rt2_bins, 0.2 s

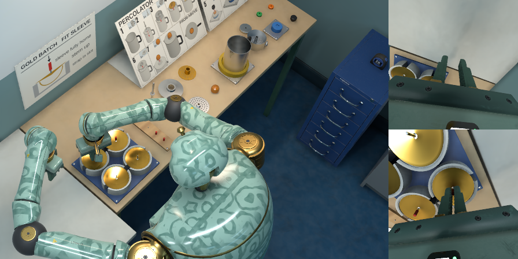R 536 5 863, 1 1 -100, 35 94 1, 6. L 561 190 950, 0 2 -100, 98 18 0, 24. Base. Camera -170 637 2559, 26 -48 -84, -76 -64 13

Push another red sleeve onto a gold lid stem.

0 127 128 128 128 128 128 194 128 128 128 128 128 128 198 128 128 128
